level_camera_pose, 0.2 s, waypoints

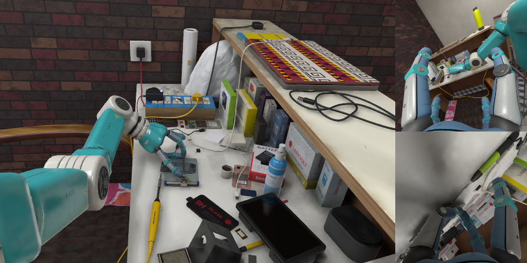R -12 504 727, 81 59 8, 59 -80 -10, 0, tips 0 -5 121, 76 0 122, 0 5 122, -78 0 121. L -567 201 391, 97 7 22, 23 -31 -92, 126, tips 0 73 123, 73 0 123, 0 -73 123, -73 0 123. Camera 528, 3 51 86, 100 -7 0
R497626432581559508559420490000t500500500i500500500m500500500r500500500 L358550348597507522523469408126t500500500i500500500m500500500r500500500

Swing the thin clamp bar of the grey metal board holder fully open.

R498632431583554513556420479000t500522482m500468467r503500502 L359550348597507522523469408126
